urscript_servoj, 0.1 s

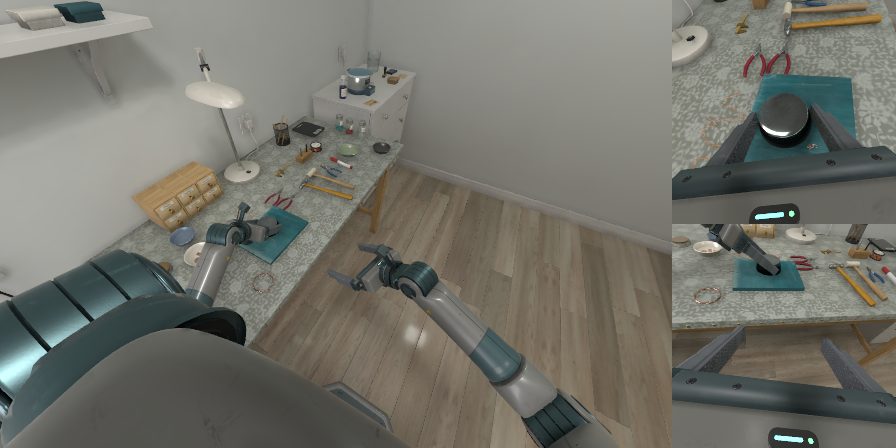R joints 35 12 -69 103 -139 48 -3, 491 223 87, 20 80 -57, 97 -24 0, 128. L joints -14 20 30 111 -152 58 -4, 499 580 34, 72 21 -66, 27 -96 -1, 88. Torso joints 762. Camera 121 43 734, 56 34 -76, 52 -86 0
servoj([0.6158, 0.2112, -1.2039, 1.7934, -2.4344, 0.8295, -0.0504]) # right
rq_move(0) # right
servoj([-0.2389, 0.3447, 0.5317, 1.9440, -2.6529, 1.0182, -0.0763]) # left
rq_move(80) # left
set_torso([0.762])

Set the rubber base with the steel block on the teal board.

servoj([0.6160, 0.2106, -1.2041, 1.7920, -2.4340, 0.8291, -0.0509]) # right
servoj([-0.2367, 0.3448, 0.5299, 1.9406, -2.6531, 1.0183, -0.0759]) # left
rq_move(36) # left
